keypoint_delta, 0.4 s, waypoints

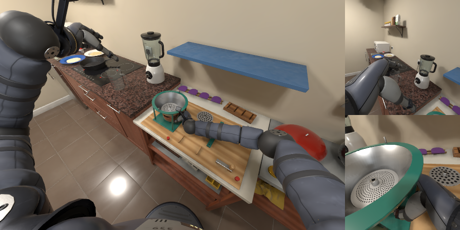R 33 573 515, -57 70 43, 61 0 80, 57, tips 12 11 124, 21 83 125, 4 83 125, -10 43 56, -22 42 51. L -233 133 453, 40 63 66, 62 34 -70, 96, tips 15 12 123, 21 -106 124, 4 -106 125, -13 -107 122, -28 -104 102. Base. Camera 1483, 0 73 69, 100 0 0

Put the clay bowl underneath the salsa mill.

R497500501504501503499501495t500500500i501499499m500500500r500499500l501499501 L500500500 B500500500
